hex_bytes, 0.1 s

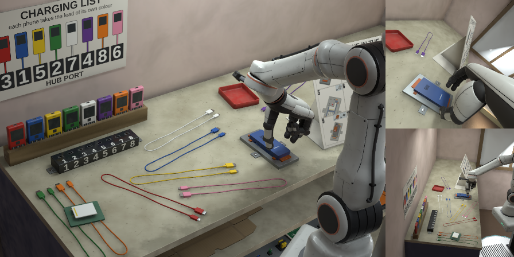R 347 1071 1530, 1 100 0, 80 -1 61, 62, tips 21 25 176, 34 108 178, 9 108 178, -14 57 94, -30 56 85. Camera 1139, 5 57 82, 100 -8 0

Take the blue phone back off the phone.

8A68038428008008008B7800800800800800800800800800800800800800800800
